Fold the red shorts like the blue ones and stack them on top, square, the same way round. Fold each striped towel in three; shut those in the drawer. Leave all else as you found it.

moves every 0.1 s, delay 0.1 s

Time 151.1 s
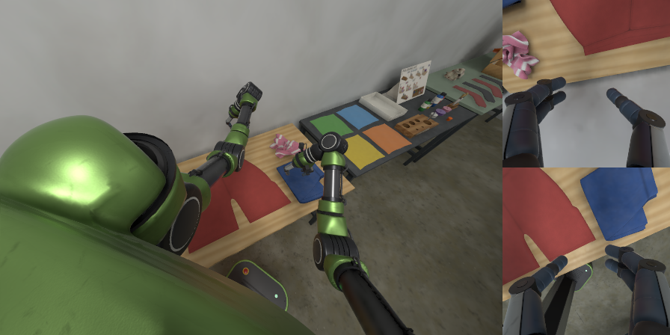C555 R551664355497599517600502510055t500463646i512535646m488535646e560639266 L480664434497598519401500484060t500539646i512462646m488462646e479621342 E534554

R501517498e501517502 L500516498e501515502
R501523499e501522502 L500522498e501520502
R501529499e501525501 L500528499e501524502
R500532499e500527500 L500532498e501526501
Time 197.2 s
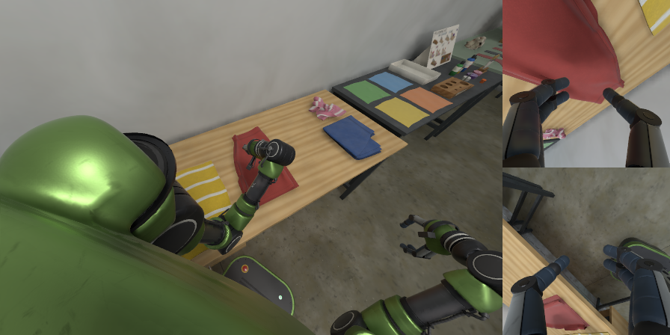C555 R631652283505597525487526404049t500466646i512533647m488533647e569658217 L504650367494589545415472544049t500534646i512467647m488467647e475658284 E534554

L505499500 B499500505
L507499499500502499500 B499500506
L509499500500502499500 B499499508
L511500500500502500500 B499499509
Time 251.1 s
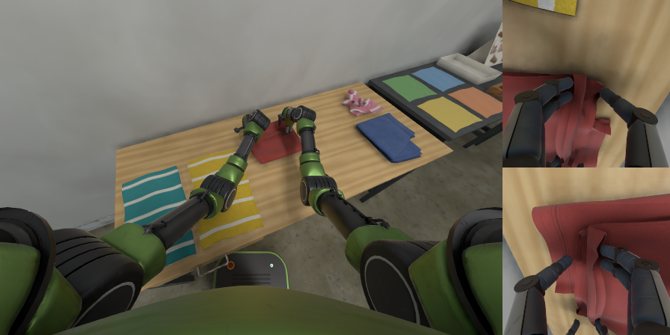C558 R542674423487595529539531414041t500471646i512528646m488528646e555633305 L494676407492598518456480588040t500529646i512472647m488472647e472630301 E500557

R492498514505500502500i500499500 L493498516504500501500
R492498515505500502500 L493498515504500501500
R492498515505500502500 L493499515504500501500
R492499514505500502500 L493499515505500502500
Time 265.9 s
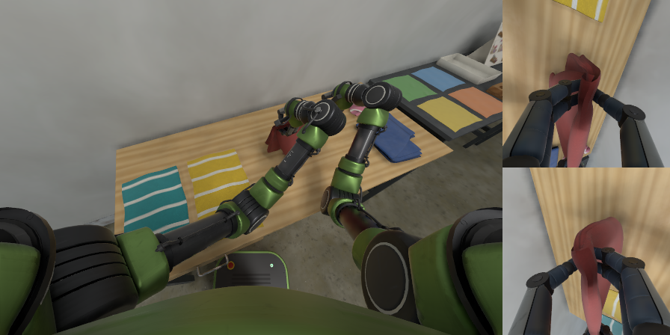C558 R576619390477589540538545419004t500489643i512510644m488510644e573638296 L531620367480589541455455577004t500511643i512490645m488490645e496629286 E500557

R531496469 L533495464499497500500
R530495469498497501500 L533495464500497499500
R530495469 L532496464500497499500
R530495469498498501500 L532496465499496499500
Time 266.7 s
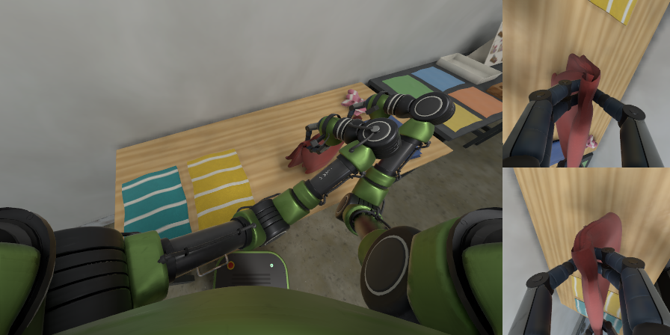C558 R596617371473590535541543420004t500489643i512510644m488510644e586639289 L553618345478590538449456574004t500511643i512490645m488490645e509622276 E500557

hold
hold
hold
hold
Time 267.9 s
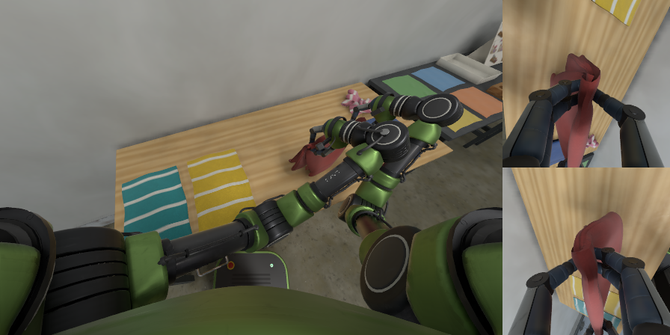C558 R598617369472590534541543420004t500489643i512510644m488510644e588639289 L555617343477590537449456574004t500511643i512490645m488490645e511621275 E500557

hold
hold
hold
hold
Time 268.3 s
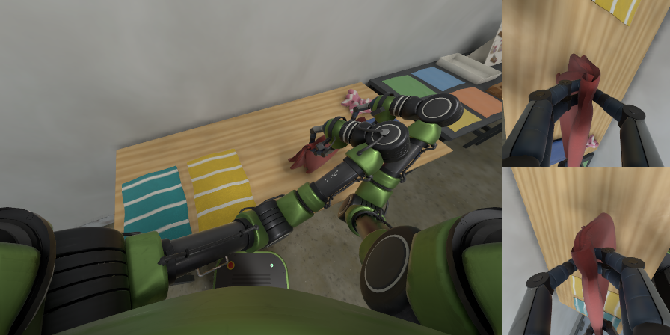C558 R598617369472590534541543420004t500489643i512510644m488510644e588639289 L555617343477590537449456574004t500511643i512490645m488490645e511621275 E500557

L499498498
R499495499e501495500 L499494498e501495501
R499487499e501488500 L499487499e501487501
R499478499e501479501 L499478499e501479501
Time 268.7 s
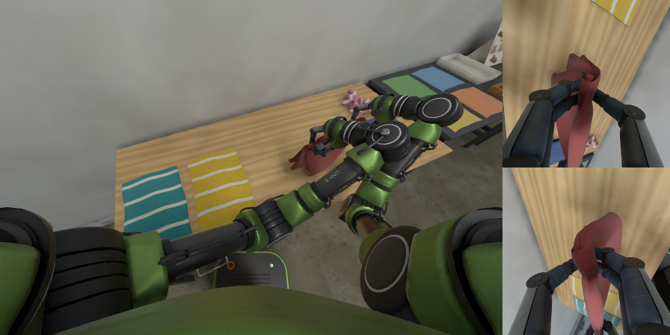C558 R598617369472590534541543420004t500489643i512510644m488510644e587639288 L555617343477590537449456574004t500511643i512490645m488490645e511621275 E500557

R499472498e501474501 L498473499e501474501
R499473498e500474500 L498474498e500473500
R499480498e500480499 L498481498e500480500
hold
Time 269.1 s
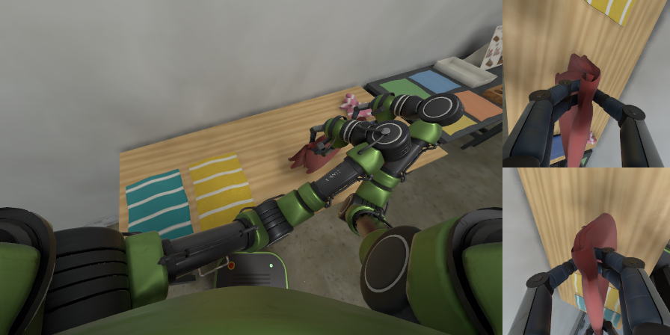C558 R598617369472590534541543420004t500489643i512510644m488510644e588640289 L554617343478590537449456574004t500511643i512490645m488490645e511621275 E500557

L499496499
hold
hold
hold
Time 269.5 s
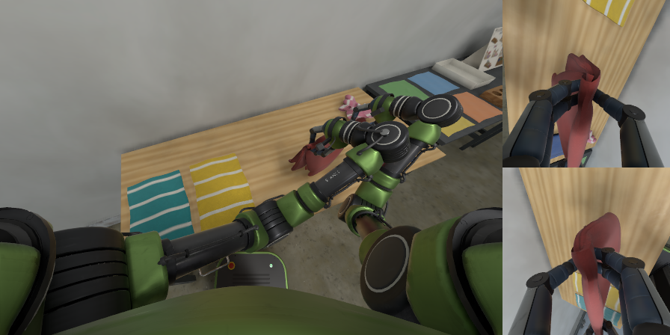C558 R598617369472590534541543420004t500489643i512510644m488510644e587639288 L555618343477590537449456574004t500511643i512490645m488490645e511621275 E500557

hold
hold
B499498501
B498495503
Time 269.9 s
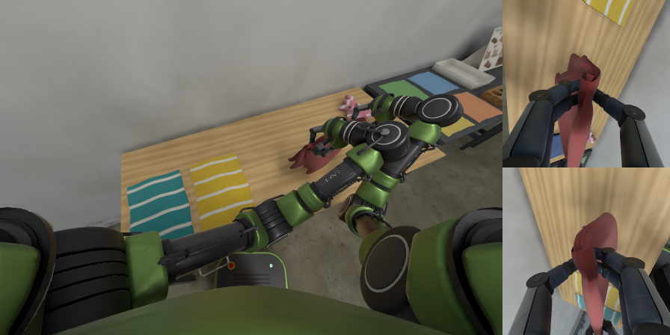C558 R598617369472590534541543420004t500489643i512510644m488510644e588639288 L555617343477590537449456574004t500511643i512490645m488490645e511621275 E500557

B496490506
B493485508
B491480511
B489476514
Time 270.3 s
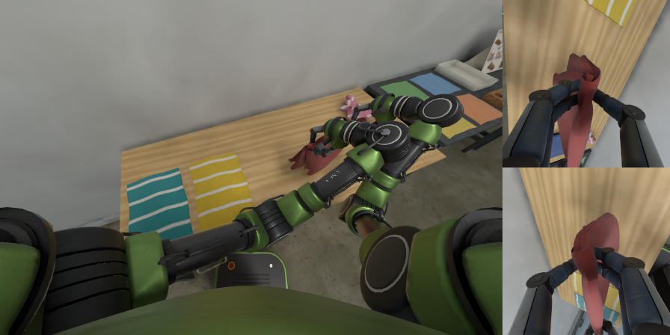C558 R598617369472590534541543420004t500489643i512510644m488510644e588639288 L555617343478590537449457574004t500511643i512490645m488490645e511621275 E500557

B487471517
B485467519
B484462522
B482458524
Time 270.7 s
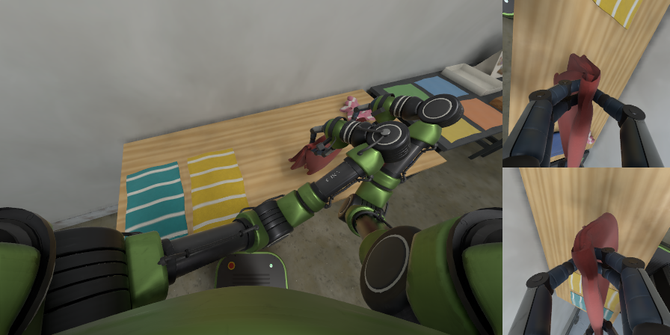C558 R598617369472590534541543420004t500489643i512510644m488510644e587639288 L555617343478590537449456574004t500511643i512490645m488490645e510621276 E500557

B480455526
B479452528
B478448530
B477445531
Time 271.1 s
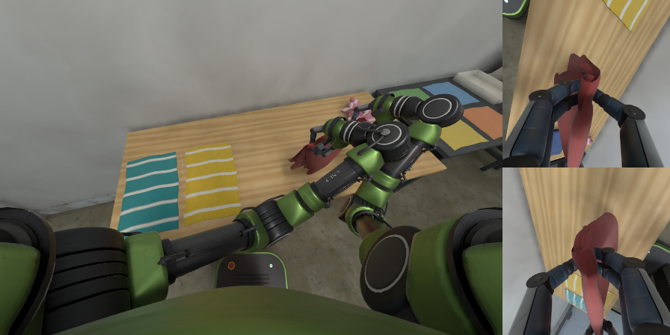C558 R598617369472590534541543420004t500489643i512510644m488510645e586639289 L555617343478590537449456574004t500511643i512490645m488490645e509621276 E500557

B476443533
B475441534
B474439535
B473437536
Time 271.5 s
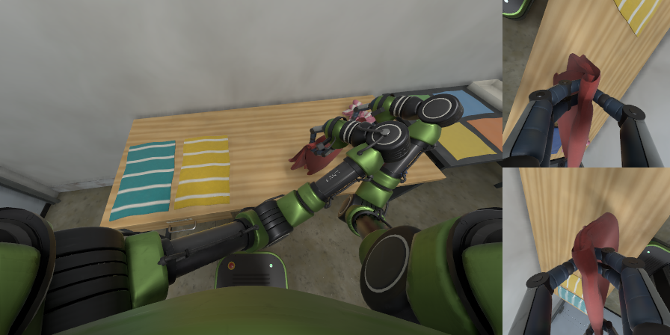C558 R598617369472590534541543420004t500489643i512510644m488510645e585639289 L555617343478590537449456574004t500511643i512490645m488490645e509621276 E500557

B473436537
B473436537
B473435537
B473435537
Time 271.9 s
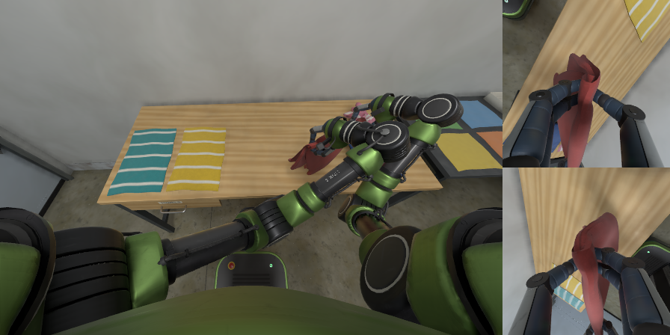C558 R598617369472590534541543420004t500489643i512510644m488510645e585639289 L555617343477590537449456574004t500511643i512490645m488490645e508621277 E500557

B473436537
B473437536
B474437536
B474439535
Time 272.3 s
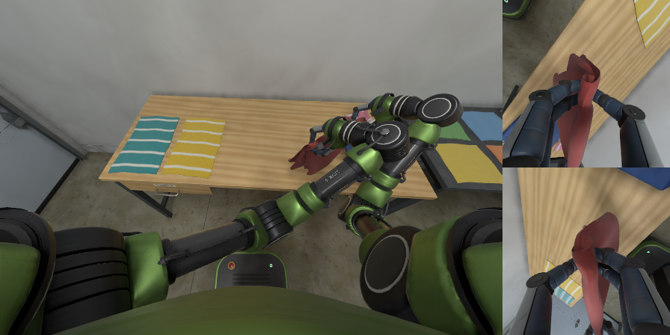C558 R598617369472590534541543420004t500489643i512510644m488510645e585639289 L555617343477590537449456574003t500511643i512490645m488490645e508621277 E500557

B475441534
B476443533
B477446531
B478449529
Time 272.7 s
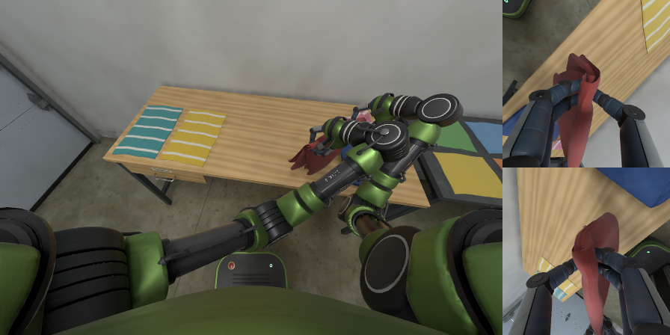C558 R598617369472590534541543420004t500489643i512510644m488510645e585639289 L554617343477590537449456574003t500511643i512490645m488490645e509621277 E500557

B479452528
B481455526
Li500514494 B482459524
B484463521
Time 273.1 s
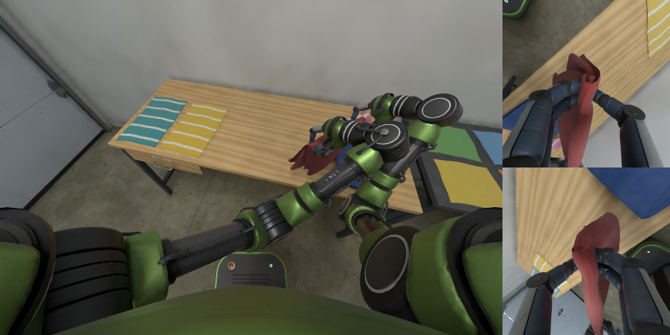C558 R598617369472590534541543420004t500489643i512510644m488510645e585639289 L554617344477590537449456574003t500511643i512490645m488490645e509621276 E500557

B486468519
B488472516
B489476514
B491481511
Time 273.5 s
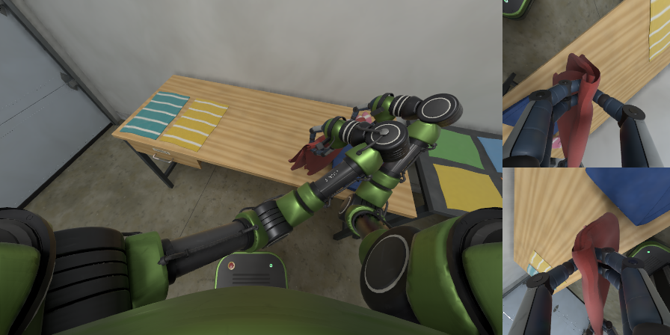C558 R598617369472590534541543420004t500489643i512510644m488510645e586639289 L554617343477590537449456574003t500511643i512490645m488490645e509621276 E500557

B494486508
B496491505
B498495503
B499497502
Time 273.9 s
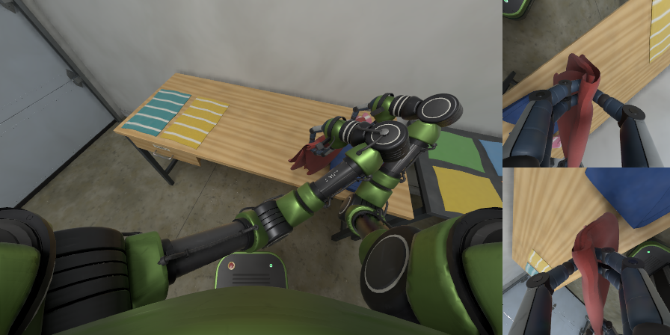C558 R597617369472590534541543420004t500489643i512510644m488510645e587639289 L554617343477590537449456574003t500511643i512490645m488490645e510621275 E500557

B498495503
B495491506
B493485508
B492480511
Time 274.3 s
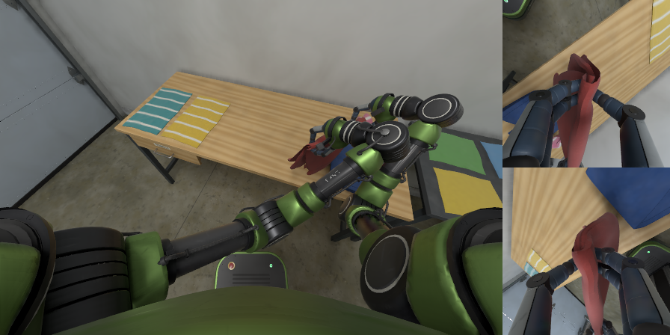C558 R598617369472590534541543420004t500489643i512510644m488510645e588639288 L555617343478590537449457574003t500510643i512490645m488490645e512621275 E500557

B490476514
B488472517
B486467519
B484463521
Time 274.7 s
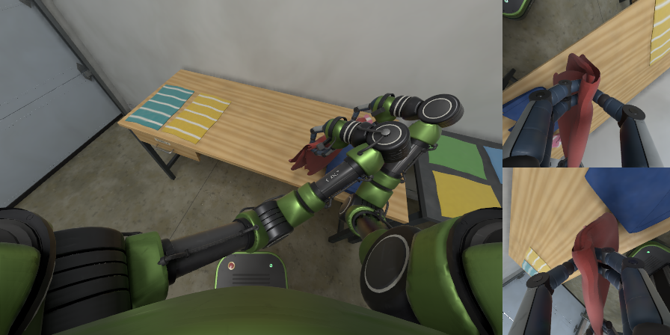C558 R598617369472590534541543420004t500489643i512510644m488510645e587639288 L555617343477590537449456574003t500510643i512490645m488490645e510621275 E500557

B483459523
B481455525
B480452528
B479449530
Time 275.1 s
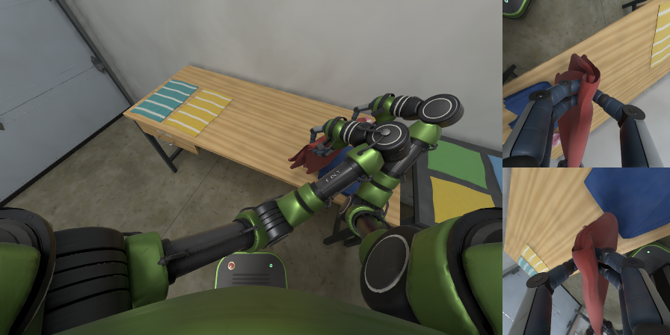C558 R598617369472590534541543420004t500489643i512510644m488510645e586639289 L555617343478590537449456574003t500510643i512490645m488490645e510621276 E500557

B478446531
B477443532
B476441533
B475440535
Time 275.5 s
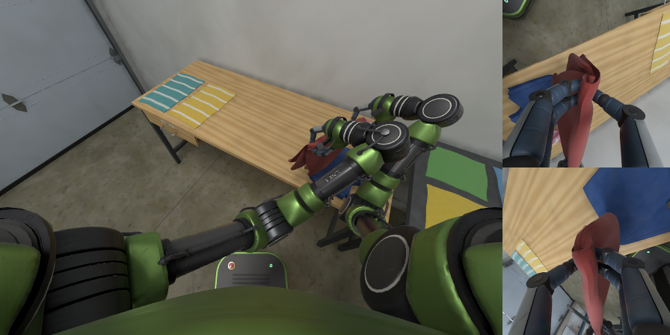C558 R598617369472590534541543420004t500489643i512510644m488510645e586639289 L555617343478590537449456574003t500510643i512490645m488490645e509621276 E500557

B475438536
B475437536
B474436536
B474436537
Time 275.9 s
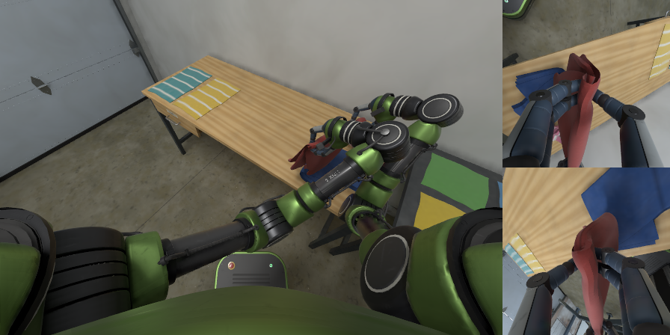C558 R598617369472590534541543420004t500489643i512510644m488510645e585639289 L555617343478590537449456574003t500510643i512490645m488490645e509621277 E500557

B474435537
B474436536
B474437536
B475438536
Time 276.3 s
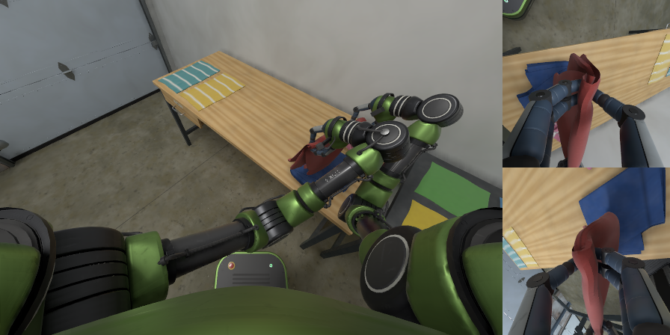C558 R598617369472590534541543420004t500489643i512510644m488511645e585639289 L555617343477590537449456574003t500510643i512490645m488490645e508621277 E500557

B476439535
B476442533
B477444532
B478446531
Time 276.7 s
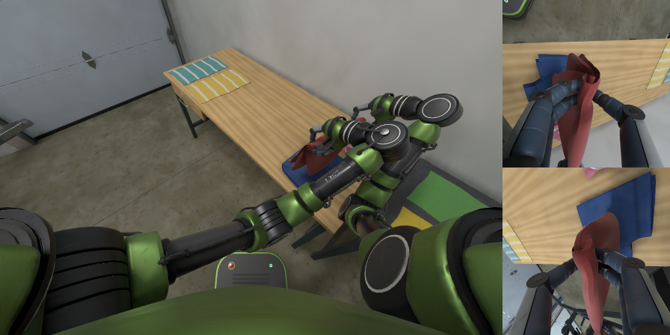C558 R598617369472590534541543420004t500489643i512510644m488511645e585639289 L554617343477590537449456574003t500510643i512490645m488490645e508621276 E500557

B479449529
B480452527
B482455526
B483459524
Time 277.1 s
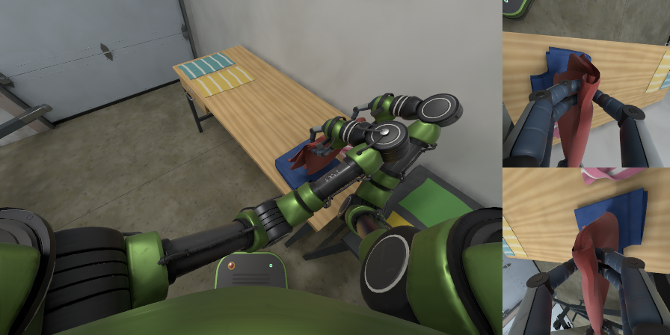C558 R598617369472590534541543420004t500489643i512510644m488511645e585639289 L554617343477590537449456574003t500510643i512490645m488490645e509621276 E500557

B484464521
B486468519
B488472516
B490476514
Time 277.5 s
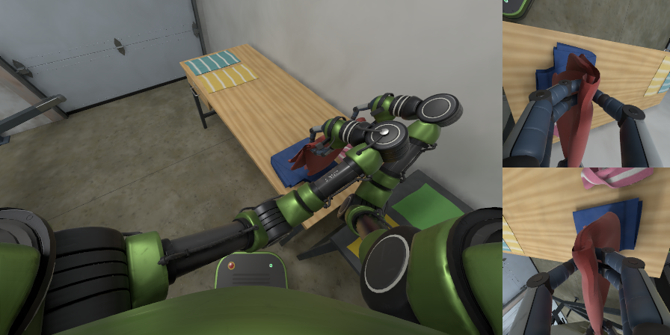C558 R597617369472590534541543420004t500489643i512510644m488511645e586639289 L554617343477590537449456574003t500510643i512490645m488490645e509621276 E500557

B492480511
B494485508
B496490505
B498495503
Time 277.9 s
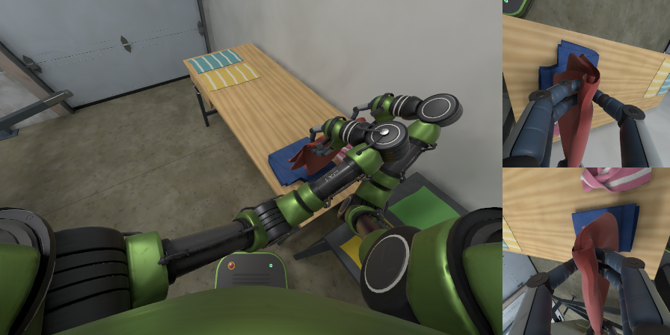C558 R597617369472590534541543420004t500489643i512510644m488511645e586639289 L554617343477590537449456574003t500510643i512490645m488490645e510621275 E500557

hold
hold
hold
hold
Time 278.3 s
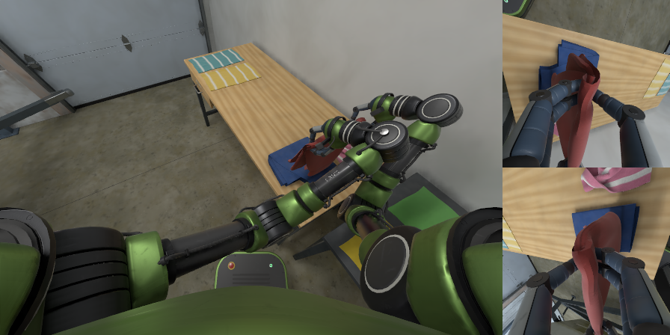C558 R598617369472590534541543420004t500489643i512510644m488511645e588639288 L554617343478590537449456574003t500510643i512490645m488490645e511621275 E500557

R500499498
hold
E486502
E460505
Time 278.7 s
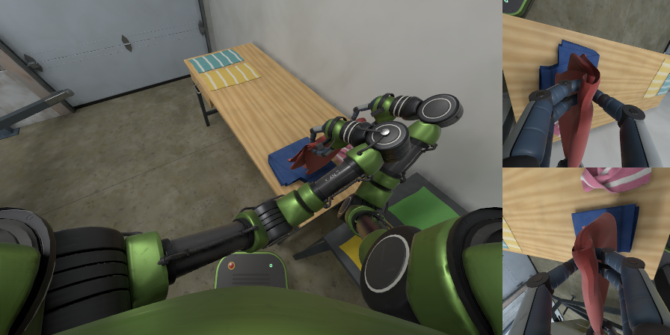C558 R598617369472590534541543420004t500489643i512510644m488511645e587639288 L554617343477590537449456574003t500510643i512490645m488490645e511621275 E500557

L498499499 E434509
E423511
E436509
hold
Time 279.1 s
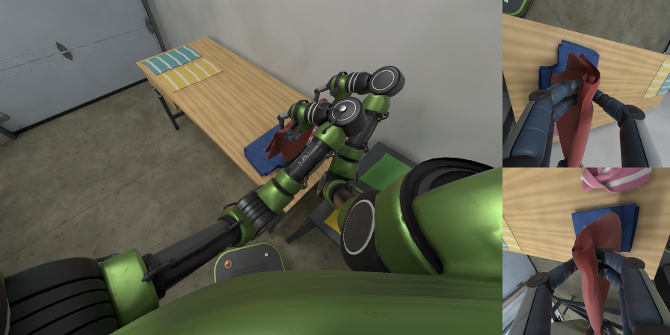C560 R559617390464590526560543433004t500489643i512510644m488511645e569638309 L524617354469590530432456559003t500510643i512490645m488490645e499620277 E485559

hold
hold
hold
hold
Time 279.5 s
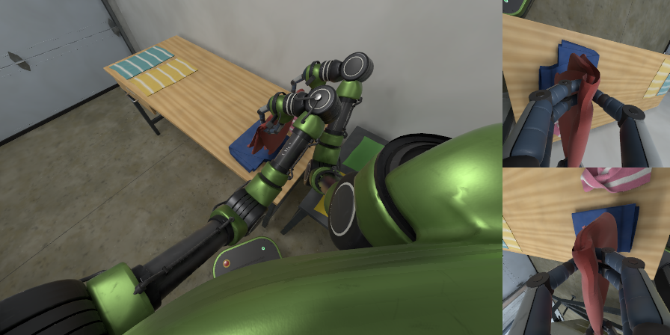C561 R544616395462590523566543439004t500489643i512510644m488511645e562638315 L512616356466590527427456552003t500510643i512490645m488490645e495620277 E480560

hold
hold
hold
hold
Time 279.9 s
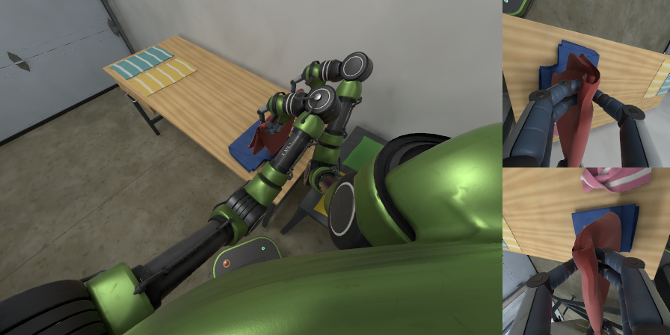C561 R544616395462590523566543439004t500489643i512510644m488511645e562638315 L512616356466590527427456552003t500510643i512490645m488490645e494620277 E480560

hold
hold
hold
R505499494501500500500 L505499494501500501500
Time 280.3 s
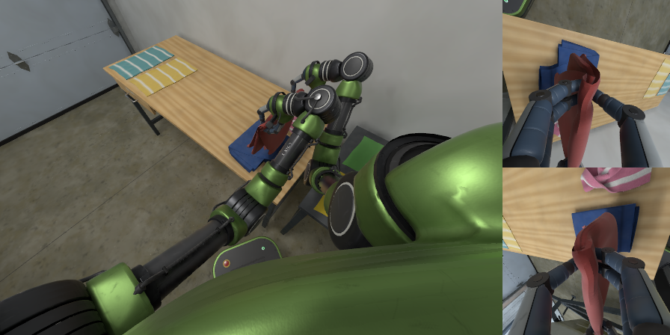C561 R544616395462590523566543439004t500489643i512510644m488511645e562638315 L512616356466590527427456552003t500510643i512490645m488490645e495620277 E480560

R511499489503499501500 L510499489
R515499485 L515499485502501502500
R517499484504498501500 L516499484502501503500
R517499484504498501500 L517499484502501503500
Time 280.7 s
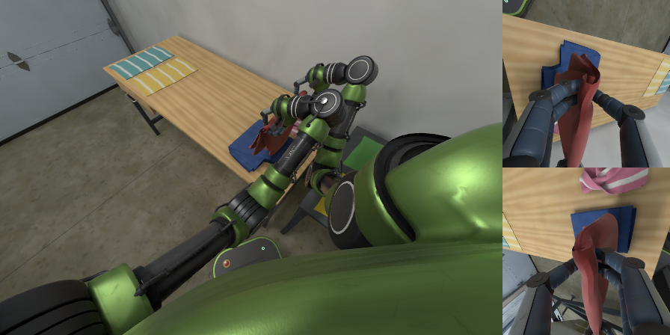C561 R547616392461589525566545440004t500489643i512510644m488511645e563639313 L515616353465589529428455552003t500510643i512490645m488490645e496620275 E480560

R515500485504498501500 L515500485502501503500
R511499488 L510500489
L505499493
hold
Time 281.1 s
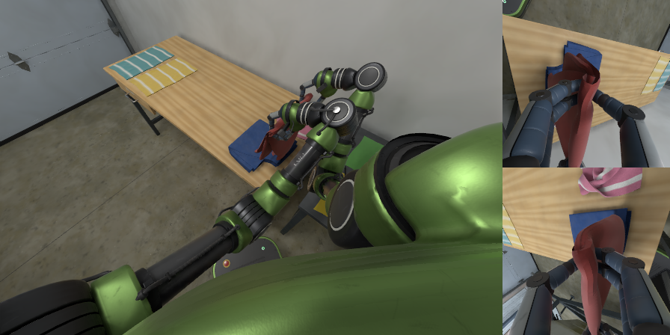C561 R552617388460587527567548443004t500489643i512510644m488511645e565641310 L520617349462587531430451552003t500510643i512490645m488490645e498620272 E480560

hold
hold
hold
hold
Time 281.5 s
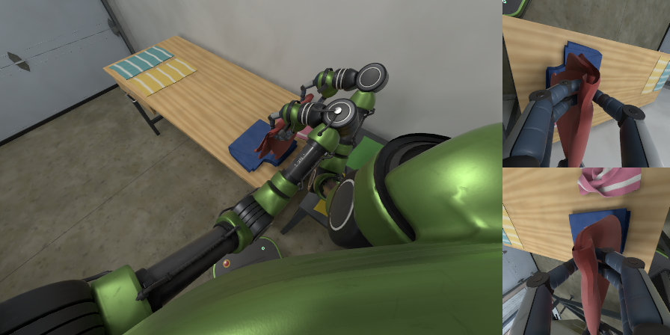C561 R552617388460587527567548443004t500489643i512510644m488511645e566641309 L520617349462587531430451552003t500510643i512490645m488490645e499620272 E480560

R499499499 L499500498
R499505499e501506500 L499506498e500506501
R499514499e500515500 L499515498e500514501
R499522498e500523499 L499523499e500522501
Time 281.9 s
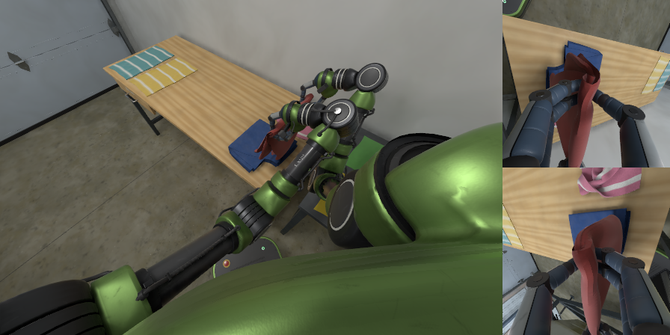C561 R552617388460587527567548443004t500489643i512510644m488511645e566641309 L520617349462587531430451552003t500510643i512490645m488490645e499620272 E480560

R500525499e501526500 L499525499e501525501
R500521499e501523501 L499521499e501522501
R500513498e501515501 L499513498e501515501
hold
